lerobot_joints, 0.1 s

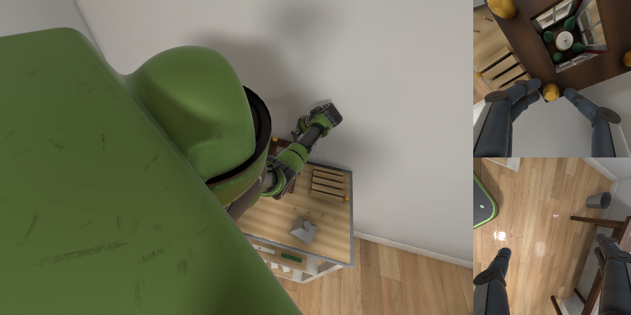R joints 21 -21 111 0 -105 0, 340 -316 110, 40 -15 -90, 85 -31 43, 126, tips 0 -75 146, 12 74 147, -12 74 147. L joints 27 31 64 -37 -88 -101, 574 539 210, 1 -4 -100, -29 96 -4, 36, tips 0 27 145, 12 -26 147, -12 -26 147. Torso joints 842. Base. Head 68 55. Camera 61 68 998, 22 54 -82, 93 -38 0
{"right_j1.pos": 20.6, "right_j2.pos": -20.9, "right_j3.pos": 110.9, "right_j4.pos": 0.0, "right_j5.pos": -104.7, "right_j6.pos": -0.5, "right_grip.pos": 100, "right_thumb_x.pos": 0.0, "right_thumb_y.pos": -74.9, "right_thumb_z.pos": 145.6, "right_index_x.pos": 11.5, "right_index_y.pos": 73.7, "right_index_z.pos": 146.7, "right_middle_x.pos": -11.5, "right_middle_y.pos": 73.7, "right_middle_z.pos": 146.7, "left_j1.pos": 27.0, "left_j2.pos": 31.2, "left_j3.pos": 64.2, "left_j4.pos": -36.8, "left_j5.pos": -88.0, "left_j6.pos": -101.2, "left_grip.pos": 29, "left_thumb_x.pos": 0.0, "left_thumb_y.pos": 27.1, "left_thumb_z.pos": 145.3, "left_index_x.pos": 11.5, "left_index_y.pos": -25.9, "left_index_z.pos": 146.6, "left_middle_x.pos": -11.5, "left_middle_y.pos": -26.0, "left_middle_z.pos": 146.8, "t1.pos": 842.2, "forward.pos": 0.0, "left.pos": 0.0, "turn_left.pos": 0.0, "pan.pos": 67.7, "tilt.pos": 54.6}

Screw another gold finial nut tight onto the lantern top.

{"right_j1.pos": 20.6, "right_j2.pos": -20.9, "right_j3.pos": 111.0, "right_j4.pos": 0.0, "right_j5.pos": -104.7, "right_j6.pos": -0.5, "right_grip.pos": 100, "right_thumb_x.pos": 0.0, "right_thumb_y.pos": -74.8, "right_thumb_z.pos": 145.6, "right_index_x.pos": 11.5, "right_index_y.pos": 73.6, "right_index_z.pos": 146.8, "right_middle_x.pos": -11.5, "right_middle_y.pos": 73.6, "right_middle_z.pos": 146.8, "left_j1.pos": 27.1, "left_j2.pos": 38.8, "left_j3.pos": 51.1, "left_j4.pos": -35.5, "left_j5.pos": -103.8, "left_j6.pos": -71.6, "left_grip.pos": 29, "left_thumb_x.pos": 0.0, "left_thumb_y.pos": 26.9, "left_thumb_z.pos": 145.3, "left_index_x.pos": 11.5, "left_index_y.pos": -25.5, "left_index_z.pos": 146.6, "left_middle_x.pos": -11.5, "left_middle_y.pos": -25.4, "left_middle_z.pos": 146.7, "t1.pos": 842.3, "forward.pos": -0.2, "left.pos": 0.1, "turn_left.pos": 0.0, "pan.pos": 67.7, "tilt.pos": 54.6}
